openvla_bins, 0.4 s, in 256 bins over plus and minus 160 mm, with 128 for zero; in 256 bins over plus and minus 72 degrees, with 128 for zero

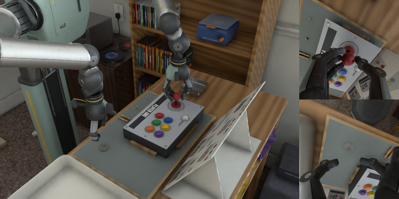R -178 116 1060, 4 79 62, 18 -61 77, 48, tips 0 -34 129, 23 102 129, 0 32 131, -23 98 133. L 112 -18 1184, 2 80 59, 98 11 -19, 30, tips 0 23 145, 23 -19 145, 0 -25 147, -23 -19 146. Base. Camera 819, -2 -80 -60

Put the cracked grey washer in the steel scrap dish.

129 157 149 128 128 128 97 128 128 128 128 128 128 128 128 128 128 128 128 127 129 127 130 196 178 29 128 119 124 128 133 127 128 132 126 128 132 127 128 128 128
